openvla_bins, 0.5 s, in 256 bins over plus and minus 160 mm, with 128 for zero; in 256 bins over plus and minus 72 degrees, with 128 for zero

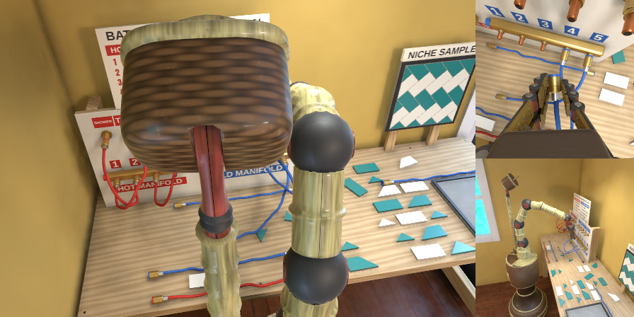R 116 -20 1262, -18 52 83, 88 -29 37, 22. Base. Camera 1057, -3 -78 -62

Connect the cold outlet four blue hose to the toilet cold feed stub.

168 75 128 130 151 144 0 128 128 128
